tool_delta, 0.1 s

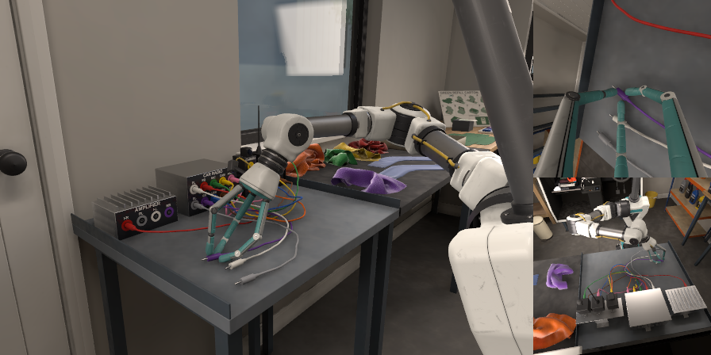R -101 343 678, -52 81 -28, 71 59 38, 19, tips 0 -17 200, 14 6 198, -14 6 198. Base. Camera 357, 0 26 97, 100 0 0

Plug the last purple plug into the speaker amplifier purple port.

R500502504500500500499t500503500i499502501m502502501 B500500500
